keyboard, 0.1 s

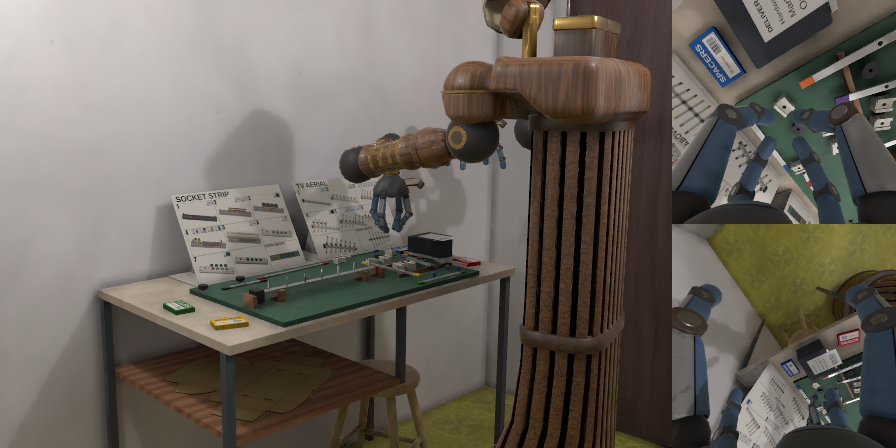R 516 255 2757, 0 100 0, -54 0 -84, 195, tips 0 -110 179, 109 0 179, 0 109 179, -109 0 179. L 188 454 2533, 0 100 0, 85 0 -52, 38, tips 0 29 179, 30 0 179, 0 -29 178, -30 0 179. Base. Camera 573, 0 17 98, 100 0 0

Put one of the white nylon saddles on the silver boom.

L> d1 f9 x1
